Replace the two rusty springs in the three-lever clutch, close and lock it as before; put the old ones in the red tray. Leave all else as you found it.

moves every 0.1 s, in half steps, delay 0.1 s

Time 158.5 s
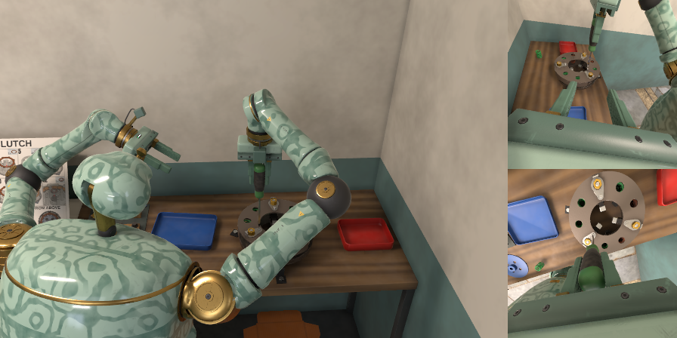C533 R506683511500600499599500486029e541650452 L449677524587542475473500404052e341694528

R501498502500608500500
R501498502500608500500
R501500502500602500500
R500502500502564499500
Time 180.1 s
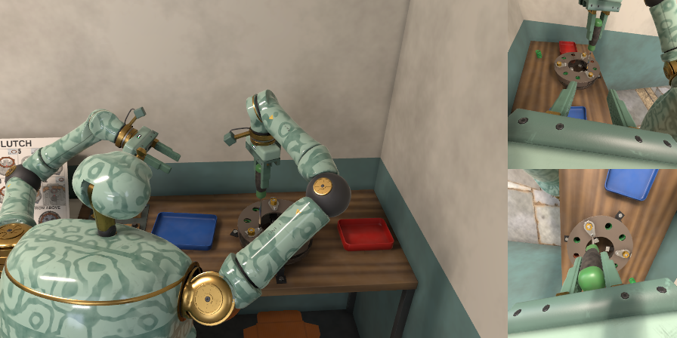C533 R508683511499600499461501592029e540646449 L449677524587542475473500404052e341694528

R498492501502590499500
R500498500500606500500
R499500498500608500500
R499500496500608500500
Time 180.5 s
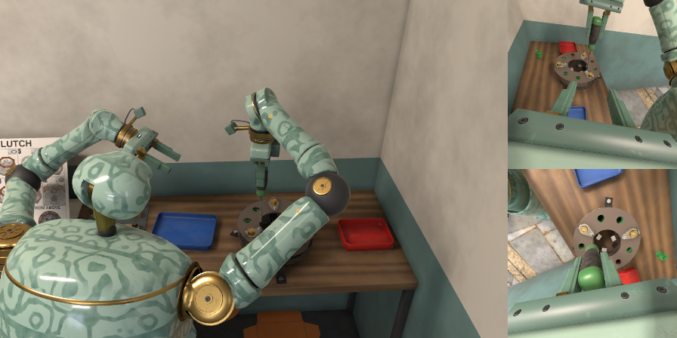C533 R508682511500600499524501597029e539646450 L449677524587542475473500404052e341693528

R499498498502608499500
R500498500502608499500
R497500499501608502500
R497500499500608500500
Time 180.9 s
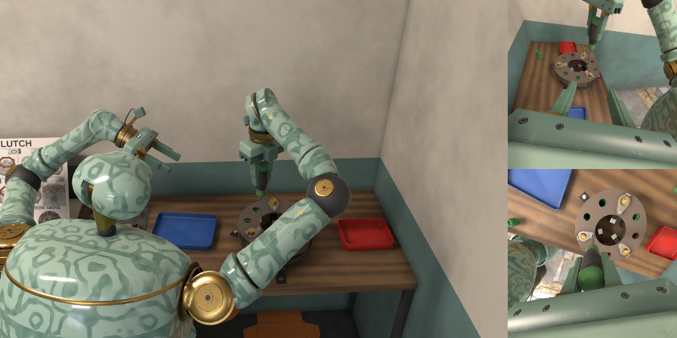C533 R508683511500600499590501544029e540648451 L449677524587542475473500404052e341693528

R499498498500608500500
R499498498502610499500
R499500498502610499500
R497500499500608500500
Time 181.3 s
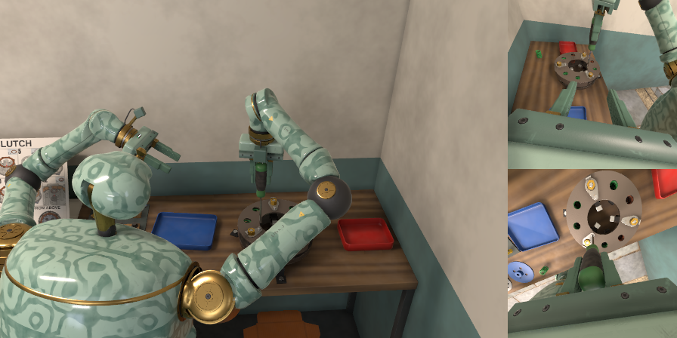C533 R508683511500600499597500476029e541650452 L449677524587542475473500404052e341693528

R497498499500608500500
R499498498500608500500
R499500498500600500500
R500502500500564500500
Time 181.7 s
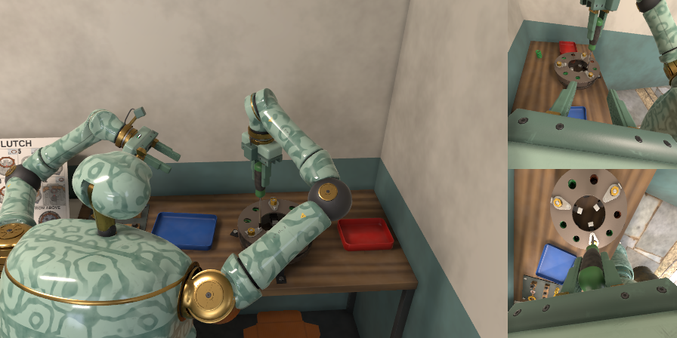C533 R507683511500600499553499415029e542652453 L449677524587542475473500404052e341693528

R498502501500526500500
R497500503
R494500506
R494502508
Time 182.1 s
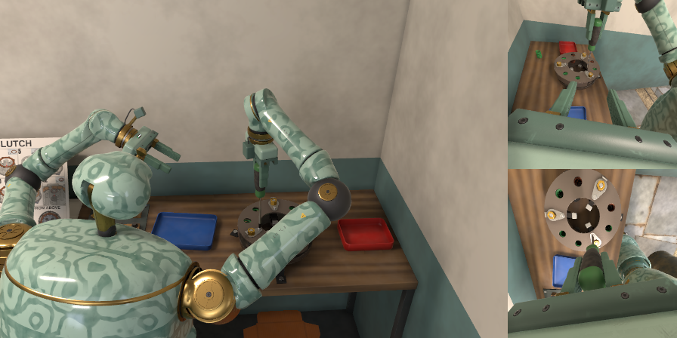C533 R507683512500600498535498406029e542653454 L449677524587542475473500404052e341693528

R496502506
R500502500
R503504495
R502506493
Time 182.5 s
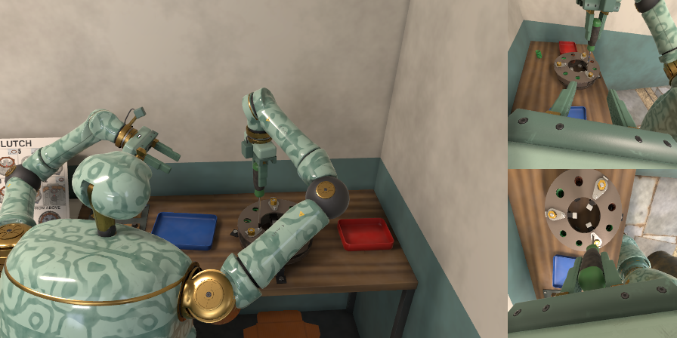C533 R507684512500600498535498406029e541653455 L449677524587542475473500404052e341694528

R501502496
hold
hold
R499502498500454500500
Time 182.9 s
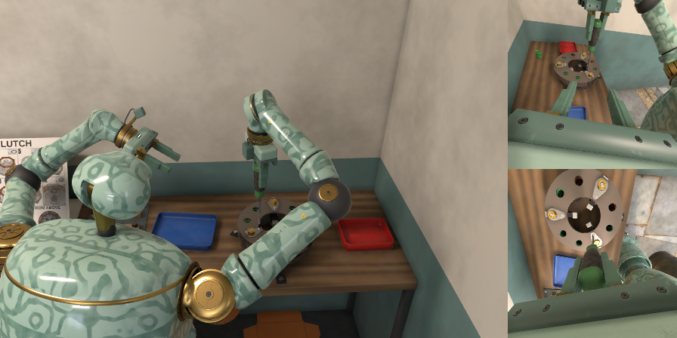C533 R507684512500600499535499406029e542653454 L449677524587542475473500404052e341693528

R499502498498410501500
R499502498498388501500
R499502498498386501500
R499502496500386500500
